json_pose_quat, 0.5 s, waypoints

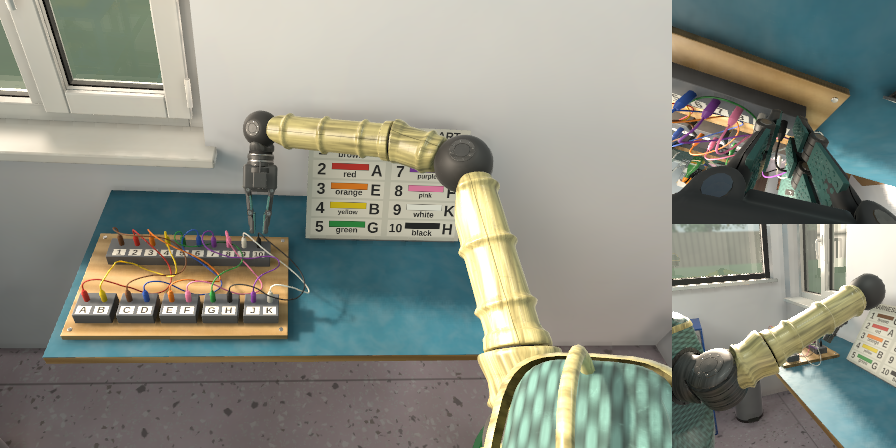R 794 -385 89, -37 45 -81, -76 -65 -2, 18. Base. Camera 203 246 931, 37 -62 -69, -81 -58 10
{"arm": {"position": [0.794, -0.385, 0.089], "rotation": [0.137, -0.867, 0.394, 0.273], "gripper": 0.018}, "base": [0.000, 0.000, 0.000]}

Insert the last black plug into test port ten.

{"arm": {"position": [0.798, -0.391, 0.179], "rotation": [0.134, -0.867, 0.395, 0.274], "gripper": 0.070}}
